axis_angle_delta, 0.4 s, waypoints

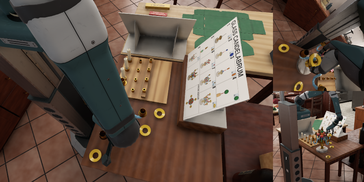R 315 -213 235, 9 16 -98, -90 43 -2, 33, tips 15 13 124, 15 77 125, 6 45 63. Base. Camera 474 -380 799, -15 50 -86, 98 21 -5

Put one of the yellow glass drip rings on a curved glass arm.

position: -8.2 4.9 2.6; rotation: 0.13 -0.03 -0.99 3.2; gripper: 1.7; thumb: 0.1 1.1 -0.1; index: 0.1 -1.1 -0.1; middle: 0.0 0.0 0.0
base: 0.0 0.0 0.0
